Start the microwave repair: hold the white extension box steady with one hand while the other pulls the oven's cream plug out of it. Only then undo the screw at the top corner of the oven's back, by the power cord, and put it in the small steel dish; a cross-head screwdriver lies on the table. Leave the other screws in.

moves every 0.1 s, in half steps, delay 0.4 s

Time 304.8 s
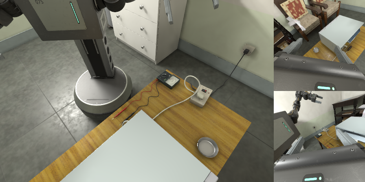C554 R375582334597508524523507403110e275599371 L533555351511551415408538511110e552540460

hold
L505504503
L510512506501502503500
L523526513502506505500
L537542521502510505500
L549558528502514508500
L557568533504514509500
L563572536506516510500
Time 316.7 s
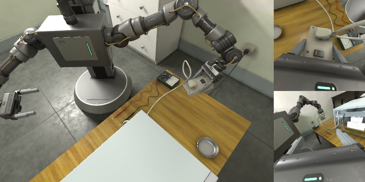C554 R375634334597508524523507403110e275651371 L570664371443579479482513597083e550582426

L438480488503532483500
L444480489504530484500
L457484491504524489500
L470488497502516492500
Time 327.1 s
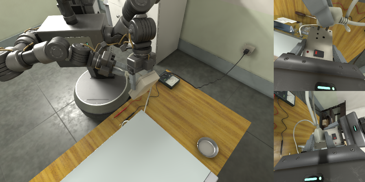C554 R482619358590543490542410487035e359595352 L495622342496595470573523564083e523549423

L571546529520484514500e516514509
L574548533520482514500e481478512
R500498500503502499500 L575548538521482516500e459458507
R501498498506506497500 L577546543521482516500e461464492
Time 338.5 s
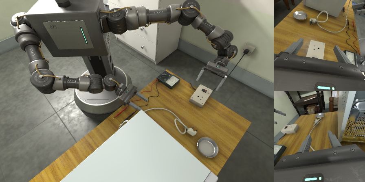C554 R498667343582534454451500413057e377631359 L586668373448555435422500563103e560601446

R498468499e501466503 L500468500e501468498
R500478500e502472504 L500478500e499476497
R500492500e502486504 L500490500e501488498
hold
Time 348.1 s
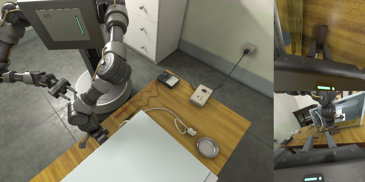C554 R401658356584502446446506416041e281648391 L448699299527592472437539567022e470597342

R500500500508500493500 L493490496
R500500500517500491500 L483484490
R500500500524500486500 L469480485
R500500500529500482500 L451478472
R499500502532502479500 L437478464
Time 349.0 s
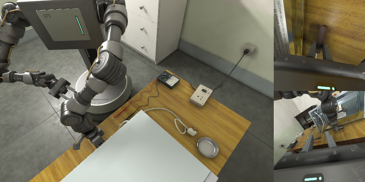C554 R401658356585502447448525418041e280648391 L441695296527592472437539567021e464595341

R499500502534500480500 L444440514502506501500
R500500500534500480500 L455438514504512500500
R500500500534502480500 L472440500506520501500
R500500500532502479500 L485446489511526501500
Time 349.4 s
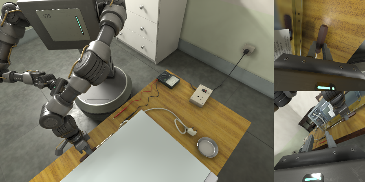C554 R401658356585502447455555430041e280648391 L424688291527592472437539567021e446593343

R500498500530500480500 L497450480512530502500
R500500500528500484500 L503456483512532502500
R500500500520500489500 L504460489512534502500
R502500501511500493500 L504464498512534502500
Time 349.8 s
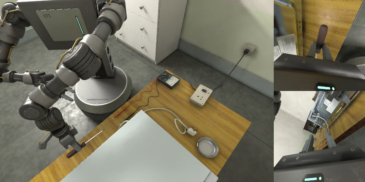C554 R401658356585502447463575445041e280648392 L416677293524593472443537573021e444586343

R500500500 L505468507512534502500
R500500500503500499500 L505472515512534502500
L507476525513534501500
L505478535513534501500
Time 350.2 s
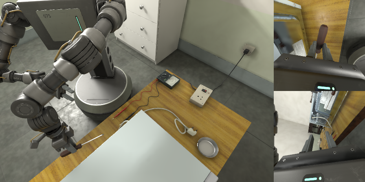C554 R401658356585502447473588461041e280648392 L416667289517596476461529588021e447578343

L505482544514532503500
L505486551514532503500
L507490561515534502500
L507492568513534501500
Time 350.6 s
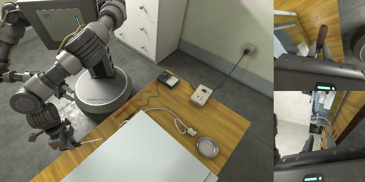C554 R401658355585502447475589463041e280648392 L417661292510598481485520597021e453572343

L507494580512534502500
L508500587512534502500
L506504598515534502500e536488505
L505506604515532502500e529488505
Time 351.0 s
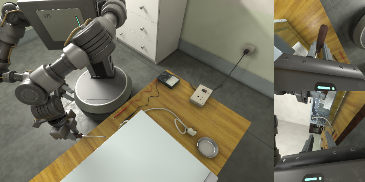C554 R401658355585502447475589463041e280648392 L418658303505599489509510599021e461567343

L506508602512530502500
L507508594511526501500
L504508569509520500500
L502506545507512499500
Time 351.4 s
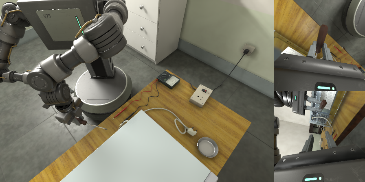C554 R401658355585502447475589463041e280648392 L420658321502600497533502594021e471564344

L502504522
L501500507
hold
hold
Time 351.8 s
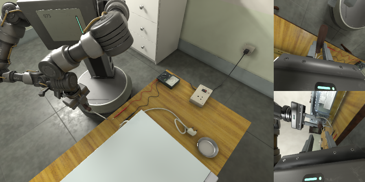C554 R401658356585502447475589463041e280648392 L422659340501600504551496586021e475563345

hold
R506500497 L500500500
R514500492e515502486
R525500484e526504478
R535502479499502502497e535508474
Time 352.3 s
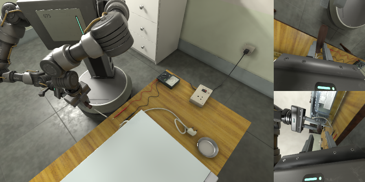C554 R401658356585502447475589463041e280648392 L422659342502600506553494585021e475563345

R542500475
R543502474
R540502474
R538500478
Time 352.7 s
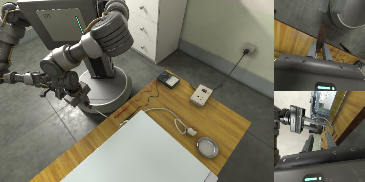C554 R404659354585502447475589463041e283649390 L422660342502600506553494585021e475563345

R531500481
R528500484
R520500489
R514500492
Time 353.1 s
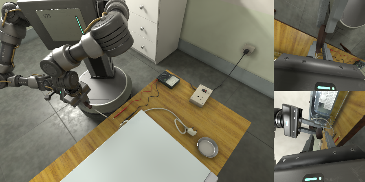C554 R413659348584502446474589463038e291651384 L422660342502600506553494585021e475563345

hold
hold
R499500502500500500463
hold
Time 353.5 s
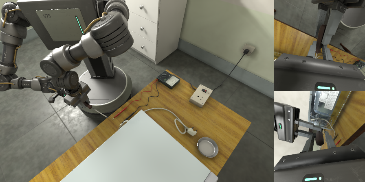C554 R419659345584502446474589463038e297652381 L422660342502600506553494585021e475563345

hold
hold
hold
hold
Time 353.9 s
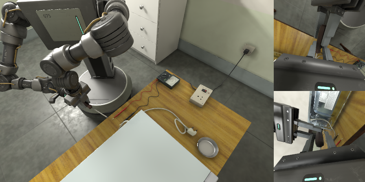C554 R419659344584502446474589463025e298652381 L422660342502600506553494585021e475563345

L500500500500500500515
hold
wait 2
L500494500
L500486500
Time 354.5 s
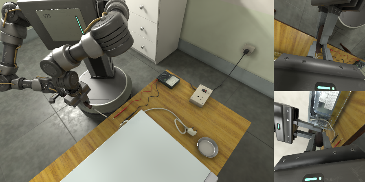C554 R419659344584503446474589463022e298652381 L422660342502600506553494585030e475563344

L501470498
L501452498499500502500
L508444498500496504500
L520448497502492505500
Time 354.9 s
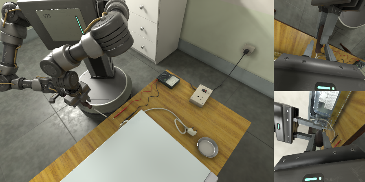C554 R419659344584503446474589463022e298652381 L422659342502600506553494585036e476562345

R506496501500502500500 L536460497501484510500
R513492505 L554478498503478515500
R529482510500506500500 L567490499504474518500
R545470514500510500500 L572498499504470521500
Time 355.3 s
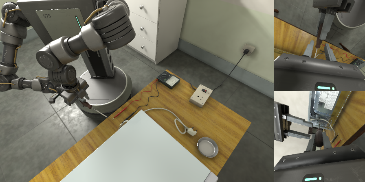C554 R419659344584502446474589463022e298652381 L423650342500600506552495585036e478557347

R562458517499514497500e588538504 L572500499504468521500e618524551
R578450517499516497500 L573500500504468521500
R589448514498518499500 L573500500503470520500
R594450509498518499500 L574500499502470522500
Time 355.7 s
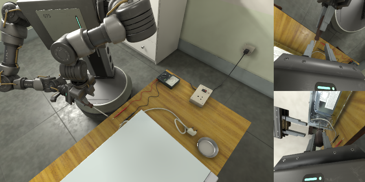C554 R422657345583503445473589463022e301654381 L433645341489599507539498592036e497557352

R591454506498516499500 L574500499502470522500
R581460500498514499500e621506518 L574500499504470521500
R564464497499510497500e595496510 L571500497504468521500
R543468497496508495500 L570502494503466520497
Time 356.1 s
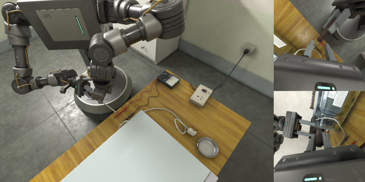C554 R438648348577501436470589466022e323662382 L448645341473596505517500599036e521563363

R523476499 L571508492504466518500
R507482504 L570508489503466515500
L559508490501470510500
L540504495501478507500
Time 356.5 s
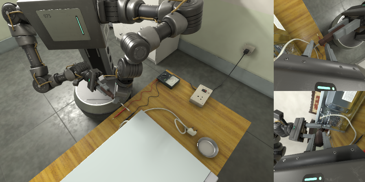C554 R455641348571504429465589470022e348664386 L464643341457590500496498600038e541570381

L522502498501488503500
hold
hold
hold
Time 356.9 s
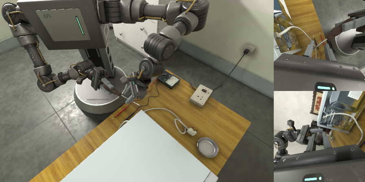C554 R459638348570502428466589469022e354664387 L477644339446584493478494597035e550577395

hold
L498502499
L497504498501502498500
L494504494499506497500
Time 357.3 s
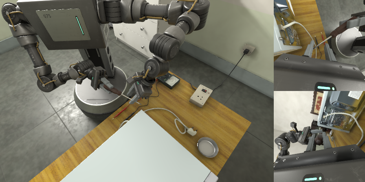C554 R458638348570501429467589469022e353664387 L480644339445583490473494596035e552579398

L491504492498510496500e490486481
L488502489494514494500
L487496483492518493500
L488492481493520492500
R500500500 L487490483493520492500
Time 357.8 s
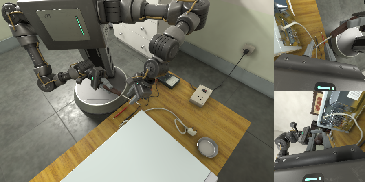C554 R458638348569502428466589469022e354664387 L480645338446583490474495597035e551578397

L487488483492520493500
L485486482492520493500
R505504507502494501500 L485486482491518495500
L485488482493516496500
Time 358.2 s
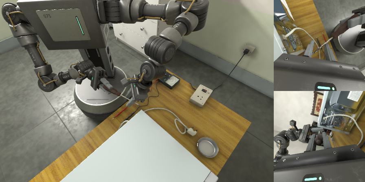C554 R458637347568500427466589469022e354665388 L477644336449585493486500599035e548575391

L487488486495510497500
L490490490496506500500
hold
L496494495497500501500
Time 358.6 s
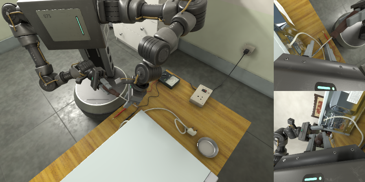C554 R457637347566499425467589469022e355665389 L475643333453588496501505600035e544572386

L496496495
hold
hold
R507502508501492503508
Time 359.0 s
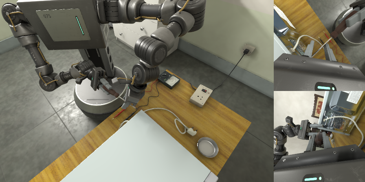C554 R457637347566499425467589469022e355665389 L474642332454589497508507599035e543570383

hold
hold
R502500505502494501508
hold
R501500503500498500500
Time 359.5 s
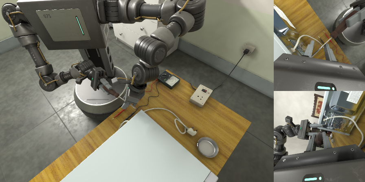C554 R457637347566499425467589469022e355665389 L474642331455589497508507599035e543570383

hold
hold
L498498499500500500500
L497498498498502499500
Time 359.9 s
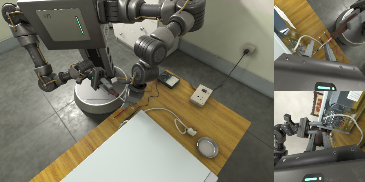C554 R458638348568500427467589469023e354665388 L474642331454589497508508599035e542570383

L494496494498506499500
L492494493497508498500
L492494493498508496500
L492494493498508496500
L494496494497508498500
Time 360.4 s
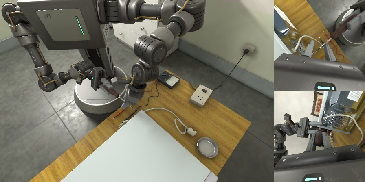C554 R458638348568500427467589469023e354665388 L473641331454589496508508599035e542570383

L495498497
hold
L498498499500500500500
hold
